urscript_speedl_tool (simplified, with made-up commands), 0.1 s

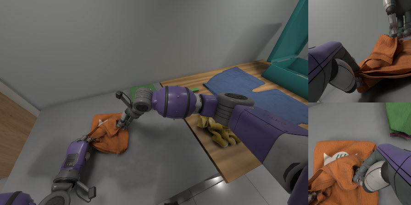R -169 441 254, -60 64 -48, -3 58 82, 0, tips 14 53 119, 21 53 125, 4 55 124, -13 51 122. L -283 467 181, -16 75 64, 4 65 -76, 0, tips 12 -44 122, 18 -57 126, 3 -57 126, -13 -50 122. Base. Head -11 47. Camera 1282, 0 73 68, 100 0 0

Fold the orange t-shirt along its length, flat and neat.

right: speedl(in_tool([-0.003, -0.007, -0.004, 0.00, 0.00, 0.00]), a=5)
right: rq_move(255)
right: set_thumb([0.000, 0.000, 0.000])
right: set_index([0.000, 0.000, 0.000])
right: set_middle([0.000, 0.000, 0.000])
right: set_ring([0.000, 0.000, 0.000])
left: speedl(in_tool([0.000, 0.000, 0.000, 0.00, 0.00, 0.00]), a=5)
left: rq_move(255)
left: set_thumb([0.000, 0.000, 0.000])
left: set_index([0.000, 0.000, 0.000])
left: set_middle([0.000, 0.000, 0.000])
left: set_ring([0.000, 0.000, 0.000])
set_base([0.000, 0.000, 0.00])
set_head([0.00, 0.00])
